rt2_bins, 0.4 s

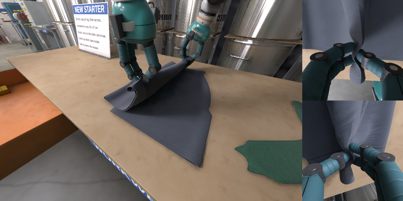R 668 -320 881, 30 12 -95, 73 61 31, 0, tips 0 -10 145, 12 2 146, -12 3 146. L 443 -64 919, 9 -9 -99, -78 -63 -1, 0, tips 0 12 145, 12 -3 147, -12 -2 145. Base. Head -15 38. Camera 192 -22 1047, 76 -20 -62, -26 -97 0

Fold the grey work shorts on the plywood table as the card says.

0 122 123 121 129 123 146 255 128 128 128 128 128 128 128 128 128 108 113 117 125 123 132 255 128 128 128 128 128 128 128 128 128 128 128 128 128 128
